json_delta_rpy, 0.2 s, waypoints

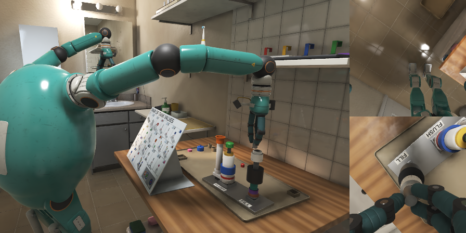R 222 -777 242, 0 1 -100, 90 43 0, 6, tips 0 -12 145, 12 12 147, -12 11 146. L 492 193 442, 0 0 -100, 0 -100 0, 126, tips 0 75 145, 12 -74 147, -12 -74 147. Base. Camera -521 -896 463, 85 49 -21, 51 -86 1

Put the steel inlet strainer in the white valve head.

{"right": {"position": {"x": 5.3, "y": -6.1, "z": -7.0}, "rotation": {"roll": 1.7, "pitch": -2.5, "yaw": 0.0}, "grip": 0.00, "thumb": {"thumb_x": 0.0, "thumb_y": 6.0, "thumb_z": -1.9}, "index": {"index_x": 0.0, "index_y": -6.0, "index_z": -2.0}, "middle": {"middle_x": 0.0, "middle_y": -3.7, "middle_z": -1.5}}, "left": {"position": {"x": 0.2, "y": -0.1, "z": -0.3}}, "base": {"forward": -0.1, "left": -0.2, "turn_left": 0.0}}
